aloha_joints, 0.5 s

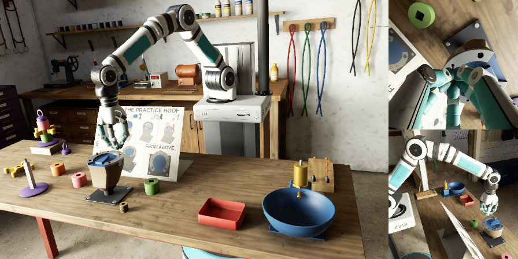R joints 23 32 87 0 62 64, 607 -231 197, 0 0 -100, 5 -100 0, 4, tips 0 -10 146, 9 -3 147, 6 8 147, -6 8 146, -10 -3 147. Torso joints 681. Base. Camera 1463 436 596, -87 -37 -33, -36 93 -9
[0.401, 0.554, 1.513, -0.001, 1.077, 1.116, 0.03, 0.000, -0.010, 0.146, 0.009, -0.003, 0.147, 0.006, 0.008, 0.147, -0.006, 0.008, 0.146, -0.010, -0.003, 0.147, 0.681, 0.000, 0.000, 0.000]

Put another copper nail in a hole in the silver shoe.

[0.405, 0.561, 1.522, -0.001, 1.060, 1.113, 0.00, 0.000, -0.003, 0.142, -0.004, 0.002, 0.140, 0.000, -0.002, 0.140, 0.001, -0.001, 0.140, 0.002, 0.001, 0.139, 0.681, 0.000, 0.000, 0.000]
